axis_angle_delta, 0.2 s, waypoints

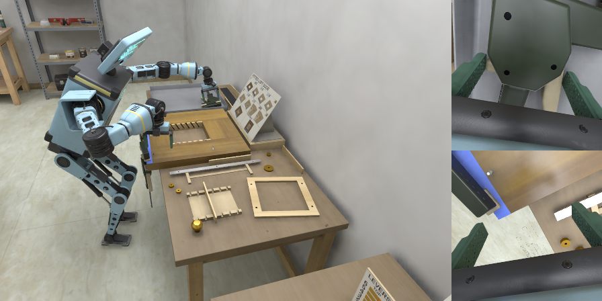R 413 -305 938, 0 0 -100, 100 -1 0, 110. L 673 519 840, 17 -4 -99, -96 -24 -15, 100. Base. Camera 663 -1544 1712, 5 84 -54, 100 -4 4

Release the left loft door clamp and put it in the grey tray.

right position: 0.0 0.0 0.0
left position: 0.0 0.0 1.4
base: 0.0 0.0 0.0
